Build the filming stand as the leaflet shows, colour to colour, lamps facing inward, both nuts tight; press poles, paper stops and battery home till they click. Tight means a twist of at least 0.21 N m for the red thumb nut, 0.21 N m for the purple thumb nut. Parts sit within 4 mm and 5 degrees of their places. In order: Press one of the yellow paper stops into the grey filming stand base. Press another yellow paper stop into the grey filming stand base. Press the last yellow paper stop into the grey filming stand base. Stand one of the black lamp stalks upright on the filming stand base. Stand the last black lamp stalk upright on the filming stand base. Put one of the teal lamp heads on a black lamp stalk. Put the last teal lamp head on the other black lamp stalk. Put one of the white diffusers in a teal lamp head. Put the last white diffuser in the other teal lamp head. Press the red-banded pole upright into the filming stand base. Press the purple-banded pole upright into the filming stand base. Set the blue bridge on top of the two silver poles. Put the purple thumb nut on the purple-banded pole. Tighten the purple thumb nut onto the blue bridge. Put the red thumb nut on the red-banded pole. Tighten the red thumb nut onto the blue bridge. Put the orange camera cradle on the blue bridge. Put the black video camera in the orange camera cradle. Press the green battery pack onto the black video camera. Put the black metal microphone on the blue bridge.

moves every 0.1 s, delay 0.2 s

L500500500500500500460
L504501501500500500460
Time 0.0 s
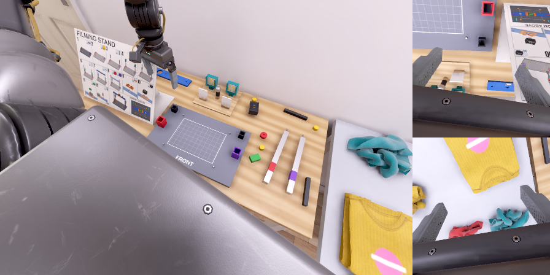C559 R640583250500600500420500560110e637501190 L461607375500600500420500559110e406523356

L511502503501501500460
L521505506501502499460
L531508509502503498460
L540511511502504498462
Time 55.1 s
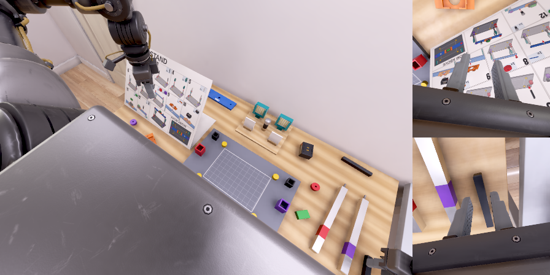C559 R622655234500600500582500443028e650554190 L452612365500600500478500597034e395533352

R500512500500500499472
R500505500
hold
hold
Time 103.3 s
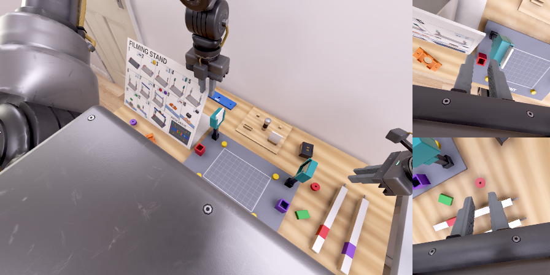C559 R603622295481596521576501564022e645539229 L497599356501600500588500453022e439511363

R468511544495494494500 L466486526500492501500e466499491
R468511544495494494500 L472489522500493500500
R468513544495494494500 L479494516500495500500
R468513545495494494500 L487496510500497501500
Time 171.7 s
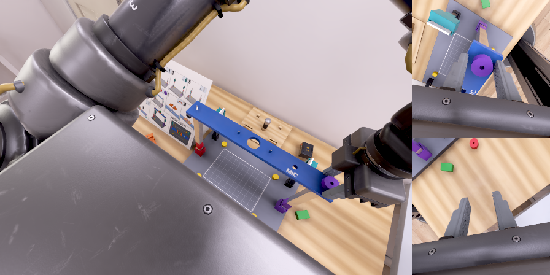C559 R624610252479588543590500544034e642545161 L564590276500600500484500401039e523503318

L499500501500441500500
L499499500500442500500e500499499
L500500500500442500500
L500500500501441500500e501500499
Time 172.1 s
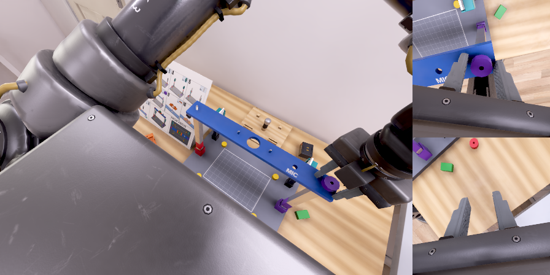C559 R624610252479588543590500544034e642545161 L564590276500600500552500415039e523503319

L500500500500441500500e500498498
L500500500500442500500
L499500500500442500500e499499499
L499500500500442500500e499498498
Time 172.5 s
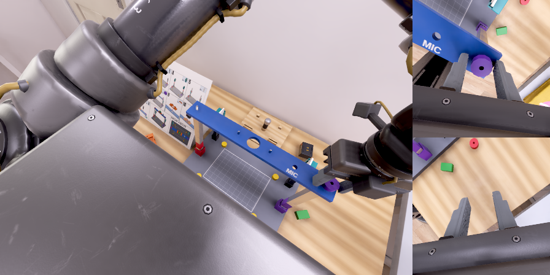C559 R624611252479588543590500544034e642545161 L564590276500600500598500479039e523503318

L500499501500441500500
L500499500500442500500e500499499
L500500500500444501500
L499500500500454501500e501501500
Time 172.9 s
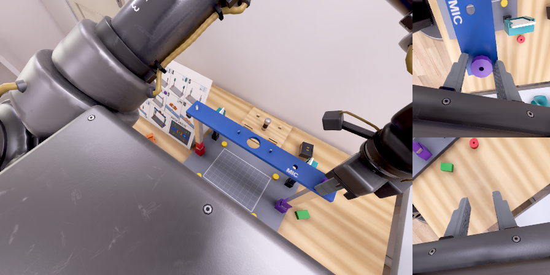C559 R624610252479588543590500544034e642545161 L564590276500600500582500558039e522502318

L500500500500468500486
L500500501500492500500
L500500500500516500500
L499500500500538500500
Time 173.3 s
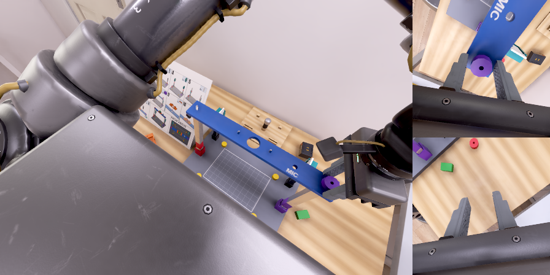C559 R624610252479588543590500544034e642545161 L564590276499600500531500595039e523503318

L499500500500551500500
L500500500500557500500e496488493
L499500500500558500496
L499500500499558500500
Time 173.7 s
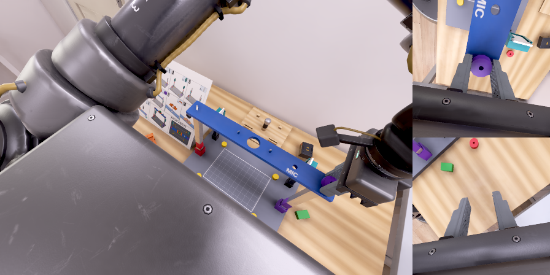C559 R624610252479588543590500544034e642545161 L564590276499600500567500574028e522501318

L499500500499559500500e496489493
L499500500500559500500
L499500500500559500500
L499500500500559500500
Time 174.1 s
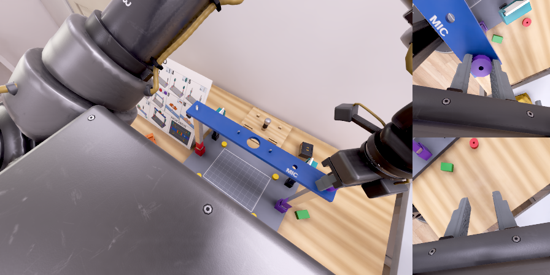C559 R624611252479588543590500544034e642545161 L564590276499600500600501503028e521497315

L499500500499559500500e496489490
L499500500499558500500
L499500500500558500500e498494494
L499500500500558500500
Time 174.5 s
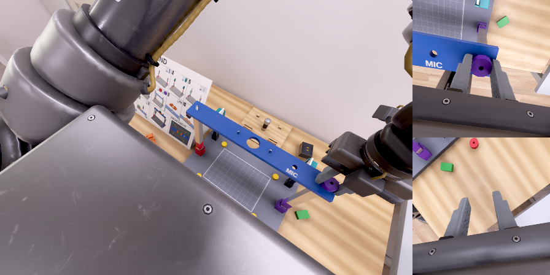C559 R624611252479588543590500544034e642545161 L564590276499600500570500429027e519493311

L499500500500558500500e499499499
L499500500499558500500e500502502
L499500501499559500500
L499500500499558500500e501501502
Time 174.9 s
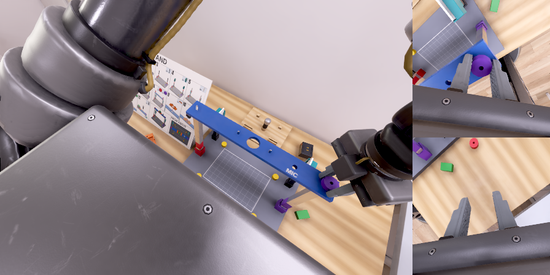C559 R624610252479588543590500544034e642545161 L564590276499600500486500401027e518491309

L499500500500558500500
L499500500500558500500e501502502
L499500500499558500500
L499500500499558500500e500501501
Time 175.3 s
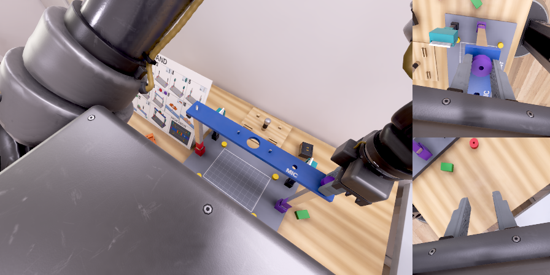C559 R624611252479588543590500544034e642545161 L564591276499600500418500442027e518491309

L499500500500558500500e501502502
L499500500500558500500
L499500500499556500500e501502502
L499500500499547500500
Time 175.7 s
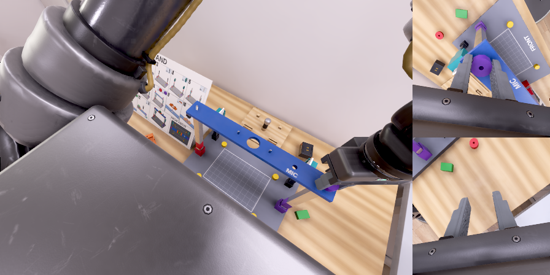C559 R624611252479588543590500544034e642545161 L564591276500600500400500510027e518491309

L499500500500535500500
L499500500500520500500
hold
hold
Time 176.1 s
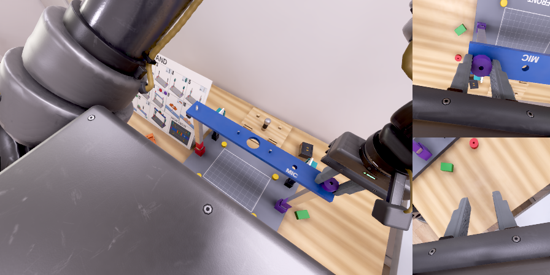C559 R624611252479588543590500544034e642545161 L564591276500600500427500568027e518490309

hold
L499500500500488500512
L499500500500475500500
L499500500500460500500
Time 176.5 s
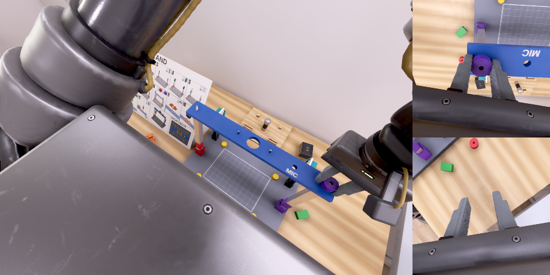C559 R624611252479588543590500544034e642545161 L564591276500600500432500573027e518490309

L500500501500449500500
L500500501500443500500
L500500500500442500500
L500500500500442500500
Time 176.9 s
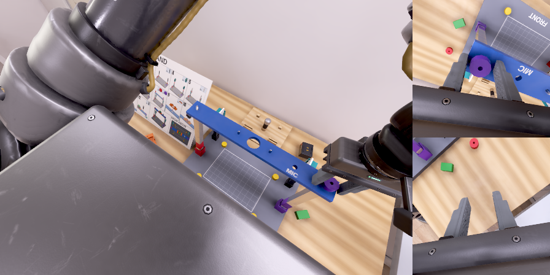C559 R624611252479588543590500544034e642545161 L564591276499600500402499522039e520494312

L500500500500441500500
L500500500501441500500
L500500500501442500500
L500500500501442500500
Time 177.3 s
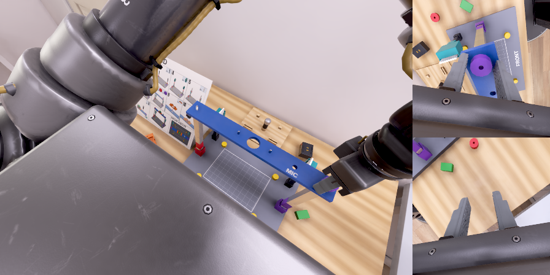C559 R624611252479588543590500544034e642545161 L564591276499600500417499444039e521499316

L500500500500442500500
L499500500500442500500
L499500500500442500500e500500500
L500500500501441500500
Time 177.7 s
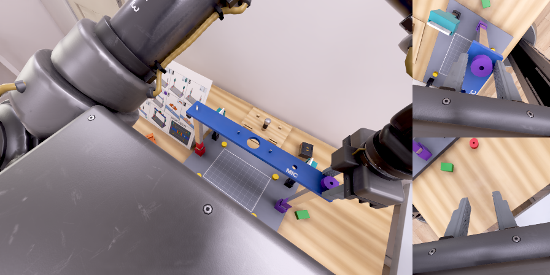C559 R624611252479588543590500544034e642545161 L564591276499600500484500401039e523504319

L500499500501441500500e500499498
L500500499500442500500e499498499
L500500500500443500500
L499500501500442500500e499498499
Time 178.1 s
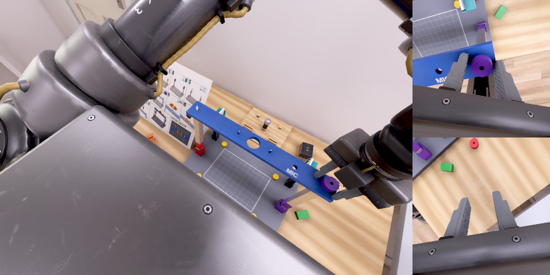C559 R624611252479588543590500544034e642545161 L564591276499600500561501421039e523503318

L499500500500442500500e499498499
L500500500501442500500
L500499499500442500500e501502500
L500500500500442500500e500500500
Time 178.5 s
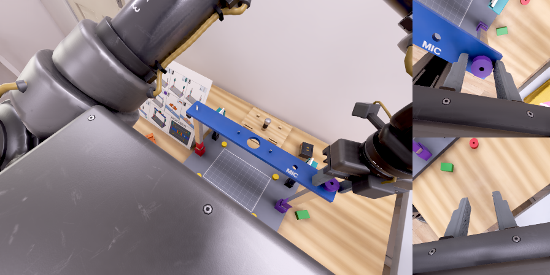C559 R624610252479588543590500544034e642545161 L564591276499600500598501480039e522502318

L499500501500442500500
L499500500500441500500e500498499
L500500500500443500500
L500500500501453500500e500500499
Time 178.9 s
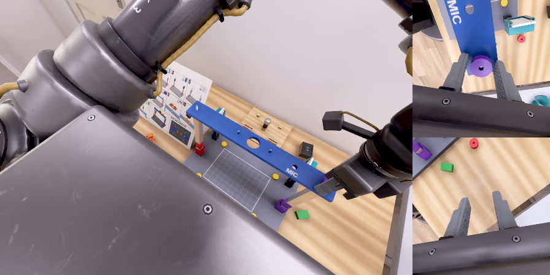C559 R624610252479588543590500544034e642545161 L564591276500600500576500565039e523503319

L500500500500467500485
L500500501500492500500
L500500500500516500500
L499500500500538500500
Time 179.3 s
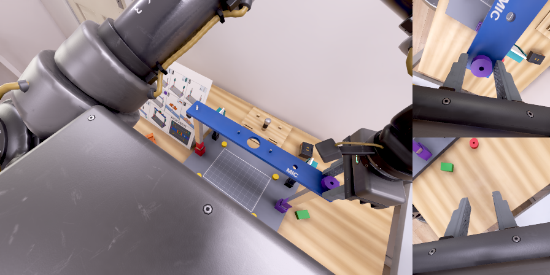C559 R624610252479588543590500544034e642545161 L564590276500600500528500596030e523503319

L499500500500552500500e496489495
L499500500500557500494
L499500500500558501500
L499500500500559501500
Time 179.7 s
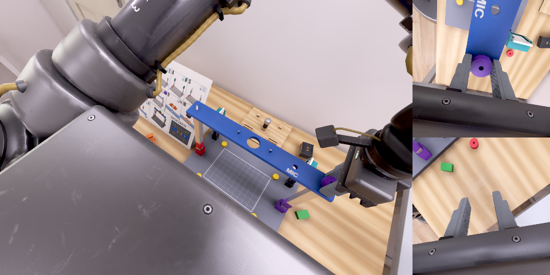C559 R624610252479588543590500544034e642545161 L564591276500600500574500567029e522500317

L499500500499559501500e496488492
L499500500499559500500
L499500500500558500500
L499500500500558500500
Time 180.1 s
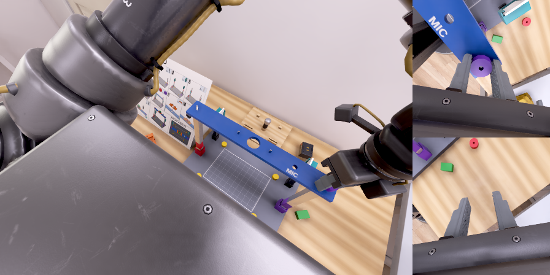C559 R624610252479588543590500544034e642545161 L564591276500600500600500501029e521497315

L499500500500558500500e496489490
L499500500500558500500
L499500500500559500500e498494494
L499500500500559500500
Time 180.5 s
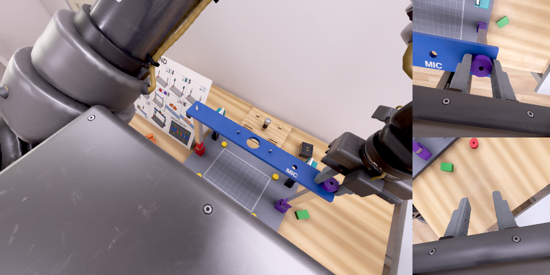C559 R624611252479588543590500544034e642545161 L564591276500600500563500422029e519492310

L499500501499558500500e499498499
L499500500499558500500e501502502
L499500500499558500500
L499500500499558500500e501503503
